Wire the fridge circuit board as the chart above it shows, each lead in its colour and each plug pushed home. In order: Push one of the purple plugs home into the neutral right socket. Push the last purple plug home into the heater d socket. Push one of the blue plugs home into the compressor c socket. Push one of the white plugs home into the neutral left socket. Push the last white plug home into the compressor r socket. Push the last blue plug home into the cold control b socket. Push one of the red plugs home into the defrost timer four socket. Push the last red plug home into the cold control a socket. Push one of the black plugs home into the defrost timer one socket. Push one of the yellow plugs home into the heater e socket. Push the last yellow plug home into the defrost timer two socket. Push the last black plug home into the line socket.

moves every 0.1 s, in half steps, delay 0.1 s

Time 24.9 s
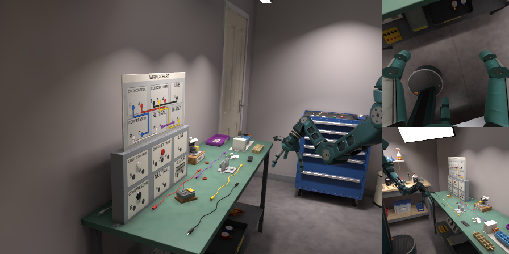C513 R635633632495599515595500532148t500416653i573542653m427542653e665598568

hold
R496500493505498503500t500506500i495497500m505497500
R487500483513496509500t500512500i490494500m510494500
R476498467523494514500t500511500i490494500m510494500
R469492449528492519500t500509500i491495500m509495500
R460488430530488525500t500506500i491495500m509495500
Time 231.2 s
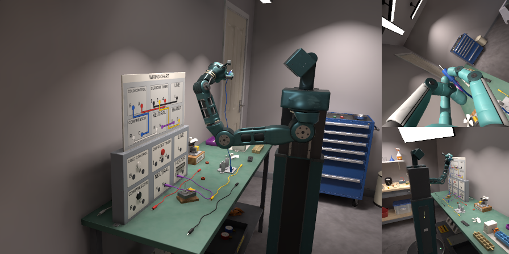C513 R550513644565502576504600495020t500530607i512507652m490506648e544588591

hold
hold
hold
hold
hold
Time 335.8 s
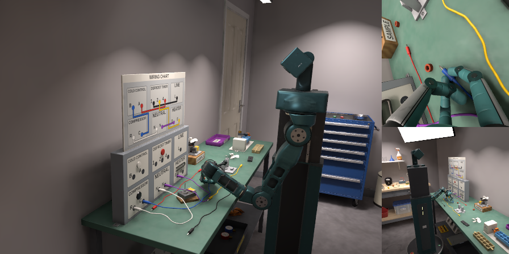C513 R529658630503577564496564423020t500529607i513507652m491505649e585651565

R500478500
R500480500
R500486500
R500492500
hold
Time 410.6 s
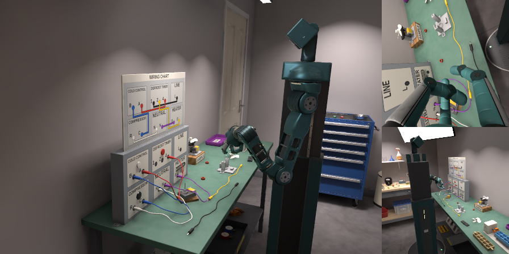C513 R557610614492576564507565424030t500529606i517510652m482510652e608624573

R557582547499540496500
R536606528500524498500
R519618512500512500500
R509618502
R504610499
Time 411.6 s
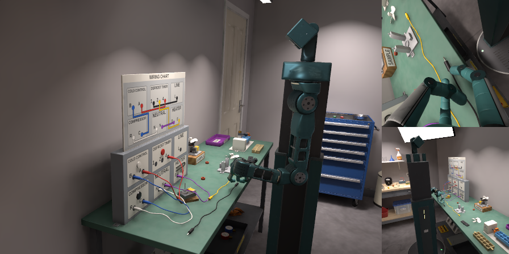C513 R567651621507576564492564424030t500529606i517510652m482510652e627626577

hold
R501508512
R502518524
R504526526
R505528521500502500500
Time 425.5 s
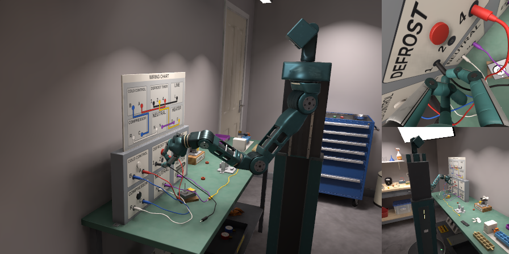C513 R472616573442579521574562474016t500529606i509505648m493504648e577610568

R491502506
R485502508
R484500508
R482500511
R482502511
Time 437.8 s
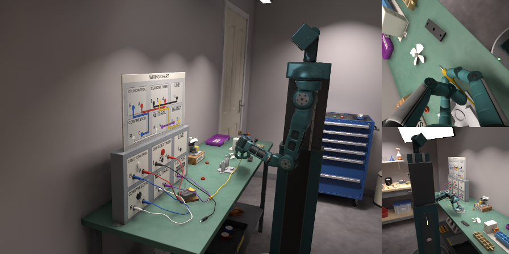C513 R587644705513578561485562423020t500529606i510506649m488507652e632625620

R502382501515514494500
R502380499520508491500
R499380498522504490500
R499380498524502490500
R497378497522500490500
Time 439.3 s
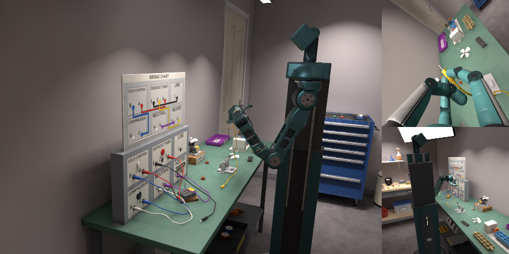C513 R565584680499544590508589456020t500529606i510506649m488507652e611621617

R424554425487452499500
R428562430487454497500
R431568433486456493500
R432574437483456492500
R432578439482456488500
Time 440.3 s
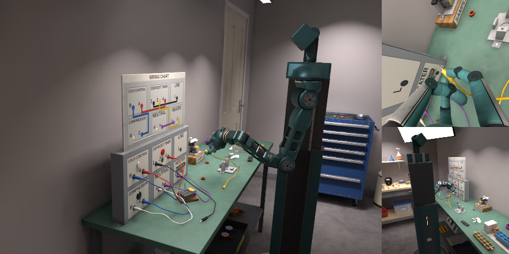C513 R523626644450572548564568464020t500529606i510506649m488507652e623624612

R436596475492462477500
R436592486491466482500
R434582494493472487500
R444560506494482493500
R458536513497492497500
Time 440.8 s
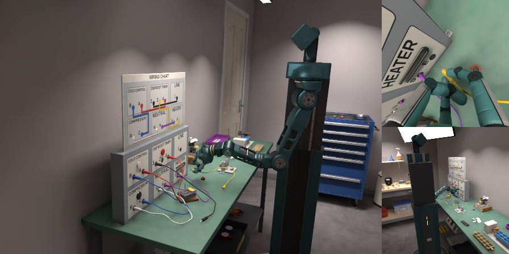C513 R508648639451582530581556480020t500529606i510506649m488507652e616623614

R478516510
R493504506500498500500
R501498502
hold
hold
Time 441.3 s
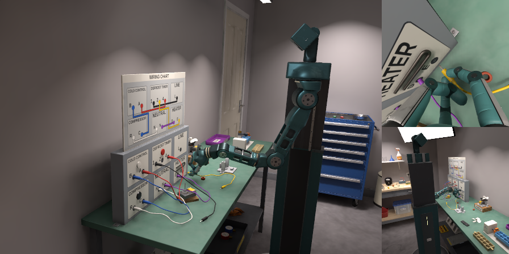C513 R504651641451583528582555481020t500529606i510506649m488507652e612621615

hold
hold
R493494506
R488490509501500502500
R487494507
R489502505
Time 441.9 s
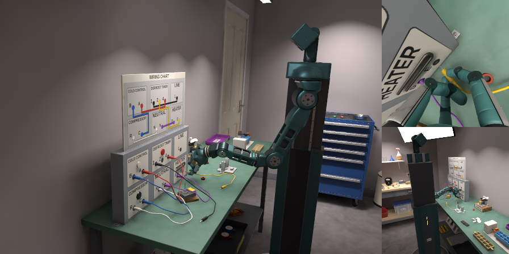C513 R502650642450582528581555481020t500529606i510506649m488507652e610620616

R490504503
R492504502
R494502502
R494500502
R494500502
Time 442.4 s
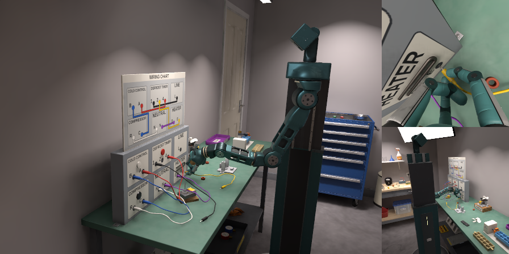C513 R500650643451582528581555481020t500529606i510506649m488507652e608619616

R494500502
hold
R497498503
hold
hold
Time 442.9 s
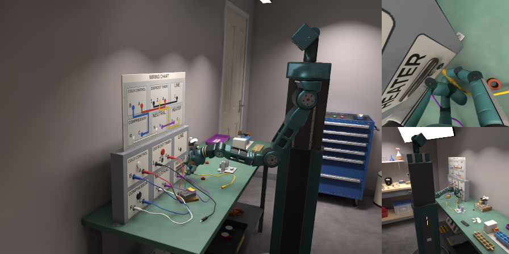C513 R499650643451582528581555481020t500529606i510506649m488507652e607619616

hold
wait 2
Ri486492492m513493494
Ri481489485m519489487
hold
hold
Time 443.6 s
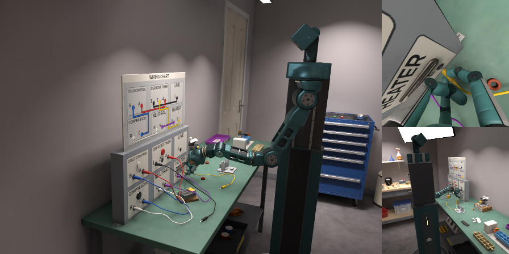C513 R499650643451582528581555481019t500529606i509505649m488507652e607619616

Rm518490488
hold
hold
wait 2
R494500502
R492498502
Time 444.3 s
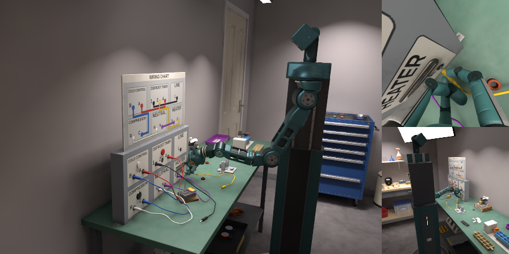C513 R499651643451582528581555481019t500529606i510506649m489507651e607619617

R490496503
R491498504
R491498504
hold
R494500502
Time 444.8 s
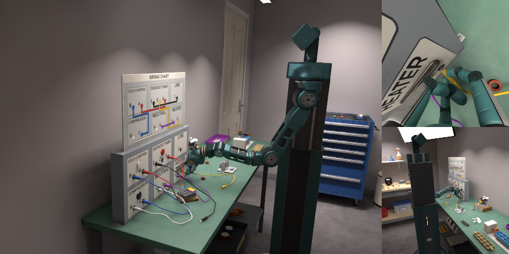C513 R498650643451582528581555481019t500529606i510506649m489506651e606618617

hold
hold
hold
hold
Ri511506498m488507499
Rm489506498
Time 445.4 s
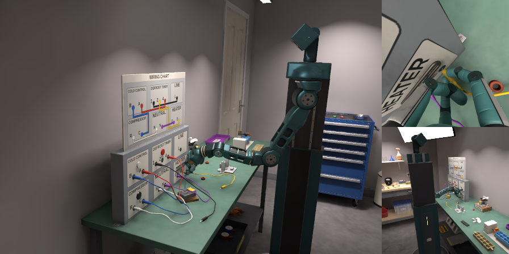C513 R498650644451582528581555481019t500529606i510506649m489506651e606618617

Ri511506498m489506498
Ri511507502m492504501
Ri503502504m499500503
Ri499500504m502499503
Ri496498503m504498502
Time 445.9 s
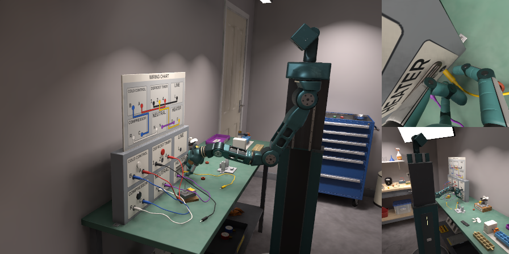C513 R497650644450582528581555481038t500529606i523513649m477513651e606618617

Ri496498502m503498501
hold
hold
hold
hold
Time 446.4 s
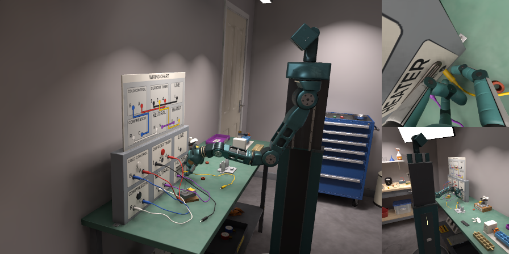C513 R497650644450582528581555481032t500529606i519511652m481511652e606618617

R511502495
R522504490
R526504487
R520504491
R511502495
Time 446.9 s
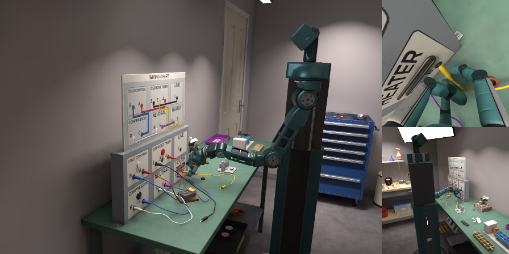C513 R501651642450582528581555481032t500529606i519511652m481511652e610620616

hold
hold
Ri491495500m509495500
Ri478487487m521488488
Ri478487486m522487486
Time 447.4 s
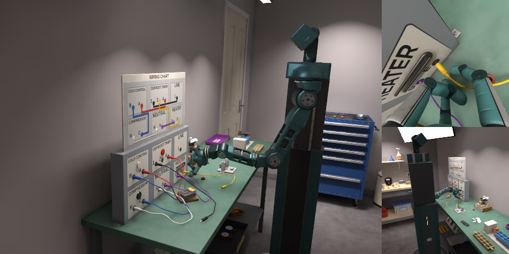C513 R502651641451582528581555481031t500529606i518510652m482510653e611621616

Ri479488485m520489486
Ri480488484m520488484
Ri480488484m520488484
R499498498
hold
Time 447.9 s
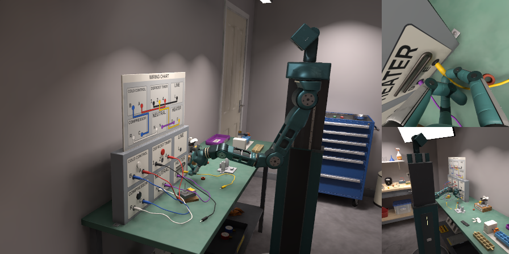C513 R502651641451582528581555481016t500529606i508505648m492505648e611621616

hold
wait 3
R499498498
hold
hold
hold
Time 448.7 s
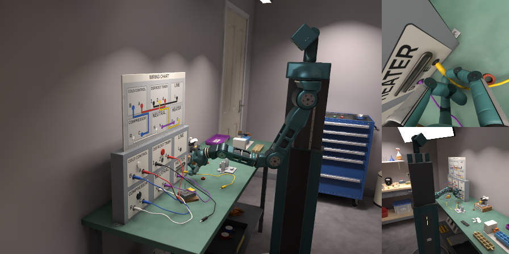C513 R502651641451582528581555481016t500529606i508505648m492505648e611620616

R498500501
R494504502
R491504504
R485502506
R482502509
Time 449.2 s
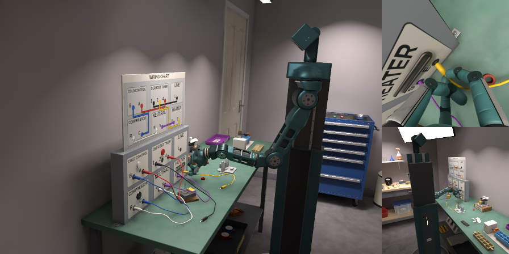C513 R502652641451582528581555481016t500529606i508505648m492505648e610620616

R478500510
R476500510502500501500
R474500511
hold
R481496507501500502500
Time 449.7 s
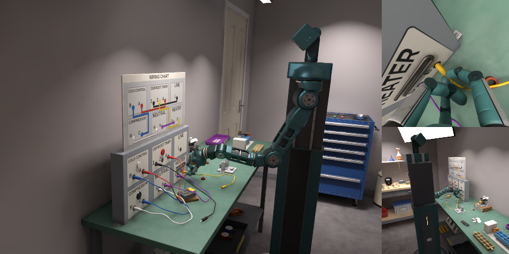C513 R500652642451582529582555481016t500529606i509505647m492505647e608619616

hold
hold
R494498502
R507498496
R507498496
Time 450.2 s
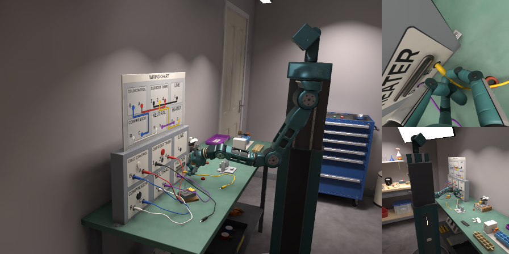C513 R501652642451582529581555481016t500529606i509505647m492505647e609620616

hold
hold
hold
R506500498i487492491m512493492
Ri511506499m489506499
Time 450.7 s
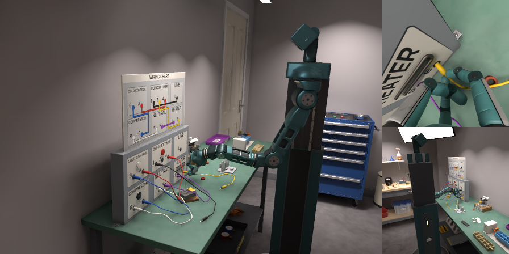C513 R501652642450582529581556481016t500529606i509505647m492505647e610620616

Ri511506498
Ri511506498m489506498
Ri510506502m490506502
Ri502501505m497502504
Ri497498504m502499504
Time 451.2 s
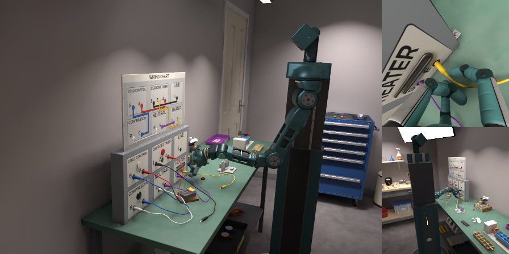C513 R502652642451582529581556481035t500529606i521512647m480512647e610620616

Ri495497504m504498504
Ri497498503
Rm502499502
hold
hold
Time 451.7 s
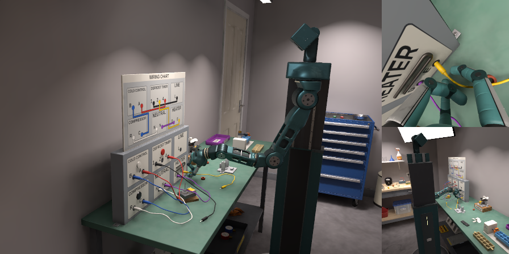C513 R502652642451582529581556481030t500529606i518510653m483510652e610620616

hold
hold
R500500500
R500502500
hold
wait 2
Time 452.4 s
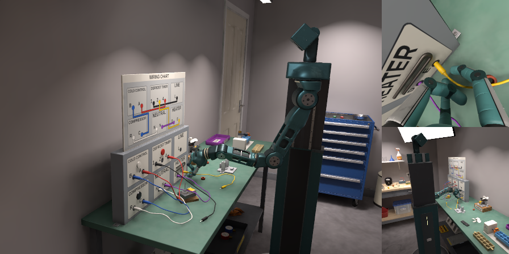C513 R502652642451582529581556481030t500529606i518510653m483510652e610620616

R513476495
R530452488501500502500
R555448481501502512500
R577456478502502524500
R580472481505500536500
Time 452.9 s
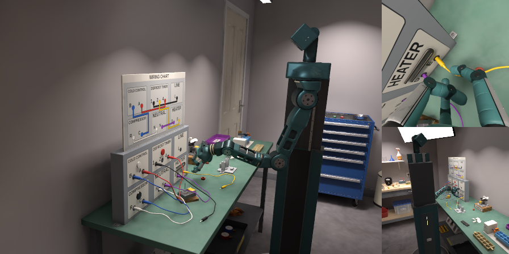C513 R512642638444577530576563481030t500529606i518510653m483510652e622624614

R573488485506494540500
R566498483506484538500
R559500480504478532500
R543502483503478518500
R528504487502484508500
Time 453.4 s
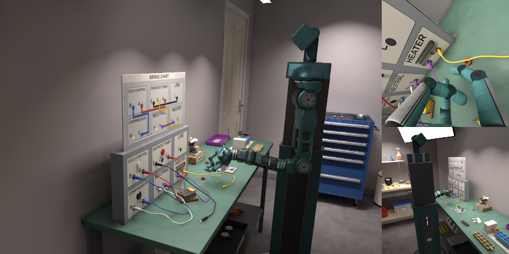C513 R527640634421556525556582492030t500529606i518510653m483510652e647626612

R520502489501488504500
R518502491501490504500
R519496493500490506500
R523496492499488504500
R533502485500480500500
